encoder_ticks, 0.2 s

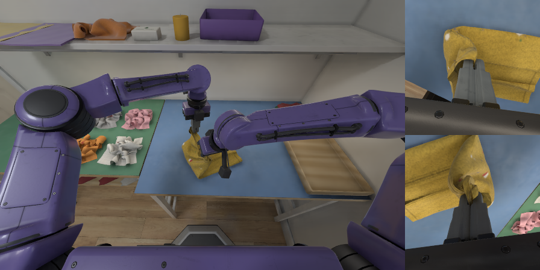R joints 130 35 67 129 -65 -63 89, 397 -10 134, 29 30 -91, -36 91 19, 5. L joints 115 13 70 78 -28 -108 -68, 515 31 135, -7 8 -99, 32 -94 -10, 3. Torso joints 604. Base. Head 0 50. Camera 127 0 556, 64 0 -77, 0 -100 0
3523,2447,2808,3516,1313,1334,3064,5,3356,2200,2847,2940,1732,822,1277,3,604,0,0,2048,2048,2617

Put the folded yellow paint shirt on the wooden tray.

3476,2532,2770,3547,1238,1391,3009,0,3321,2128,2831,2868,1724,824,1273,0,604,0,0,2048,2048,2617
